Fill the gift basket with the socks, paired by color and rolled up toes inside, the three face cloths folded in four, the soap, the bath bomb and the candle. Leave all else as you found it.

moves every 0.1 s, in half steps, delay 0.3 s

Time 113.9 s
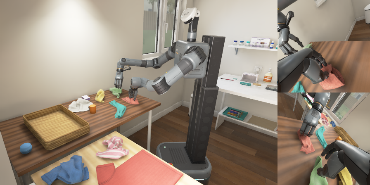C521 R457637642500600500484500401040t517518624i526576624m506575625r485575621e545588678 L492653603497599511525512404019t517471623i525434624m506435625r486435621e536587496

L499500502500500500500t500501500
hold
hold
L506500490502508501500
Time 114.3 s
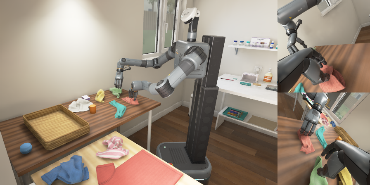C521 R457637642500600500484500401040t517518624i526576624m506575625r485575621e545588678 L492652603495598521525522406029t517476624i526430625m506430625r485430621e538588493

L512498481506516500500
L511498477508520501500
L508498475508522501500
L504498474506524500500
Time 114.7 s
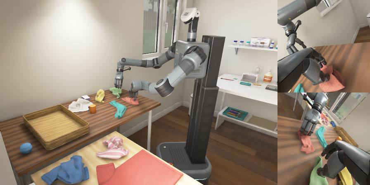C521 R457637642500600500484500401040t517518624i526576624m506575625r485575621e545588678 L493652602495597522521522405029t517476624i526430625m506430625r485430621e538587493

L502500473503524499500e483464495
L504498474498522499500
L501496475498522499500
L500492474501522498500
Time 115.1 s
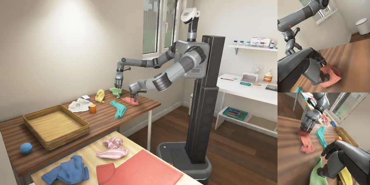C521 R457637642500600500484500401040t517518624i526576624m506575625r485575621e545588678 L494652597498596528505528404029t517476624i526430625m506430625r485430621e533577489

L500486474501520498500
L499476476496514500500
L497468480493508502500
L496464483491502501500
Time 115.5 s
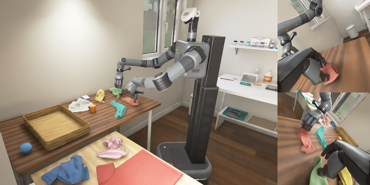C521 R457637642500600500484500401040t517518624i526576624m506575625r485575621e545588678 L495650591503596527489528404030t517476624i526430625m506430625r485430621e533576488

L497466486491500501500
L499478491493500502500
L501492498
hold
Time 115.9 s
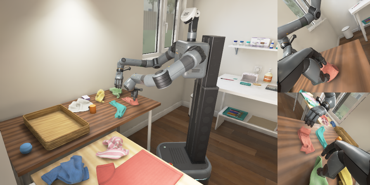C521 R457637642500600500484500401040t517518624i526576624m506575625r485575621e545588678 L494644587504597522484523404030t517476624i526430625m506430625r485430621e533572485

hold
hold
hold
hold
hold
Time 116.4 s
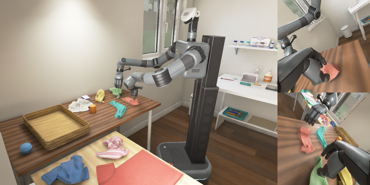C521 R457637642500600500484500401040t517518624i526576624m506575625r485575621e545588678 L494642586503598520484520403030t517476624i526430625m506430625r485430621e532570484

L499504513494490500500e488484508
L497508525488478497500i500499500m500499500r500499500e479474515
L496506531486474499500
L496506531486474499500
L496506531487472499500
L496508531487472499500t500501500
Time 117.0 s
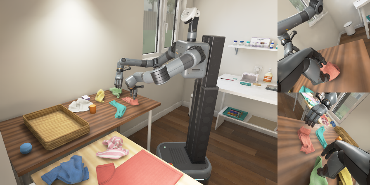C521 R457637642500600500484500401040t517518624i526576624m506575625r485575621e545588678 L493643589503599514495515401030t517476624i526430625m506430625r485429621e530567486

L496508531487474499500
L496506531486474499500
L496508531486472499500
L493510529487474501500t500499500i500501500m500501500r500501500
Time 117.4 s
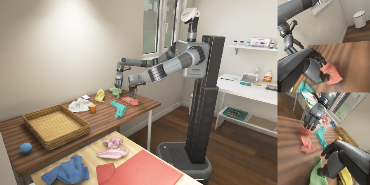C521 R457637642500600500484500401040t517518624i526576624m506575625r485575621e545588678 L492645595502600504514504401031t517477624i526429625m506429625r485429621e526565492

L495516519486484499500
L498524510483494495500r500502500
L499528508481498493500t500499500i500501500m500501500r500501500
L499528508483500493500r500502500
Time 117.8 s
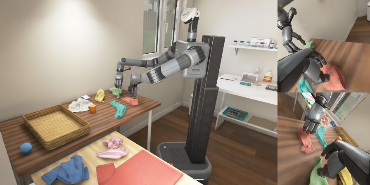C521 R457637642500600500484500401040t517518624i526576624m506575625r485575621e545588678 L491647601503600494532493406030t517477624i526430625m506430625r485429621e525570499

L499522504486500497500t500496499i500502499m500501499r501506500
L499516502490500498500t500499500i500502500m500502500r500501500
L499512502493500497500t500496500i500502500r500504500
L499510502493502497500t501491498i500505499m500503499
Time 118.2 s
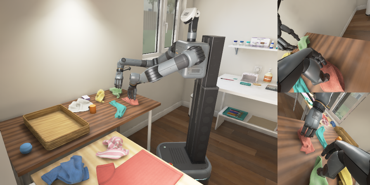C521 R457637642500600500484500401040t517518624i526576624m506575625r485575621e545588678 L491653603507598481533480408028t517476624i526431625m506431625r485431621e522571508

L500506500t500501500i500499500m500501500r500498500
Li500499500m500499500
hold
hold
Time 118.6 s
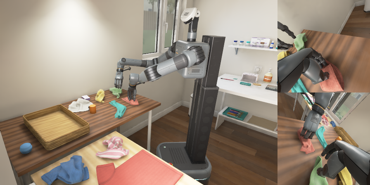C521 R457637642500600500484500401040t517518624i526576624m506575625r485575621e545588678 L491655603509596475532473409018t517469623i525435624m506433624r486436621e521571512

hold
L501502498500498500500t500497500i500502500m500503500r500503500
L501502496t500496500i500501500m500501500r500505500
L504502495t501489498i500504499m500503499
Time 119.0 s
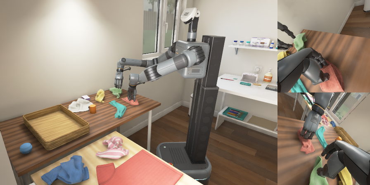C521 R457637642500600500484500401040t517518624i526576624m506575625r485575621e545588678 L491655602509596475532473409025t517474623i525433624m506432624r486432621e521571513

L503502497496500499500t501483496i499508498m500504499r500504500
L501502496493500497500t501484495i499509498m500505499r500503500
L501500498491500496500m500504499r500503500
L501502498488500497500t501493498i500505499m500504499r500503500
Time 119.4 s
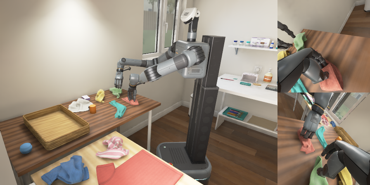C521 R457637642500600500484500401040t517518624i526576624m506575625r485575621e545588678 L491656602509596475533473409016t517467622i525436624m506434624r486436621e522571512

L501502498488500497500r500503500
L501500498493500497500i500506498e496492516
L501500498t501493497i499507498m500503499r500502500e497492507
hold
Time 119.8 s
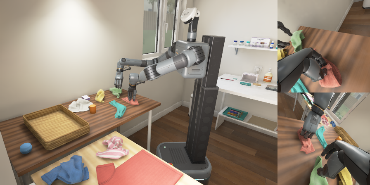C521 R457637642500600500484500401040t517518624i526576624m506575625r485575621e545588678 L491656601512594467532465412002t517458620i525440623m506439623r486440621e521570515

hold
Lm500503500r500501500
hold
Lt501492498
Li499507498m500503499r500501500
Lt501491497i499508498
Lm500504499r500502500
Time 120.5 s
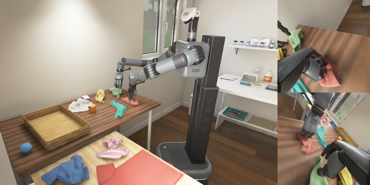C521 R457637642500600500484500401040t517518624i526576624m506575625r485575621e545588678 L492656601513593465532463413000t517458621i525441624m506441624r487444621e520569517

Lt501491497
Lt502490496i499509497
Lr500501500
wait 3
Lm500504498
hold
hold
L502486494507508503500m500504499
L505472487517518505500
L508464475521524506500
L511462468521526506500
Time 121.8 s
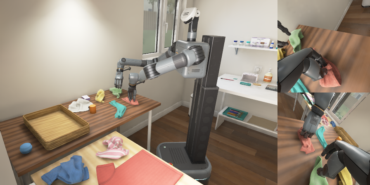C521 R457637642500600500484500401040t517518624i526576624m506575625r485575621e545588678 L492655601511594467530465411000t517458621i525441624m506442624r487445621e520569515

L508464462522528504500
L506472457523528501500
L503480449523528501500
L499486442523528501500i499510497
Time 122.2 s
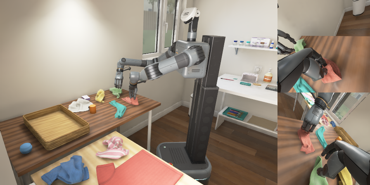C521 R457637642500600500484500401040t517518624i526576624m506575625r485575621e545588678 L493648596503598480516479403000t518458621i525441624m506442624r487446621e521566505

L496496440524526499500
L493506446526522495500r500501500
L493516452527518496500t501489496m500504498
L493520458525512497500e530530473
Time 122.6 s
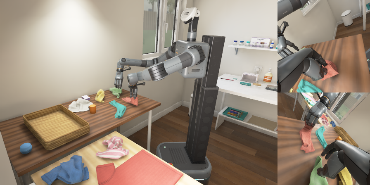C521 R457637642500600500484500401040t517518624i526576624m506575625r485575621e545588678 L493644585499600497495497400000t518458621i525441624m506442624r487446621e526563490

L496514473516506498500
hold
hold
hold
